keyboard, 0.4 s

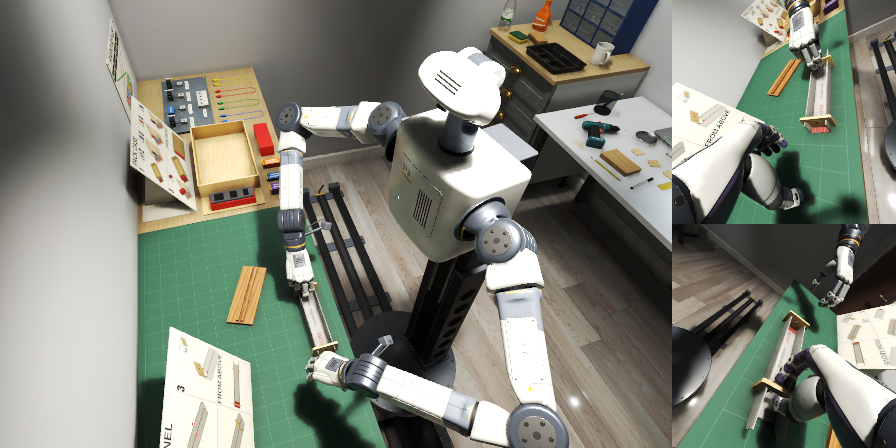R -65 1122 736, 1 100 -1, 24 -1 -97, 17, tips 15 30 124, 23 63 125, 6 62 125, -10 41 60, -22 41 53. L 17 1070 428, 0 100 0, 80 0 -60, 64, tips 15 -8 125, 21 -86 126, 4 -86 126, -12 -87 121, -28 -89 109. Base. Camera 1169, 2 75 66, 100 -3 0

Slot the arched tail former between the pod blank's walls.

R> a1 r19 w1 z28 thumb 0 -14 0 index 0 14 0 middle 0 15 1 ring 0 0 1 little 0 -1 3
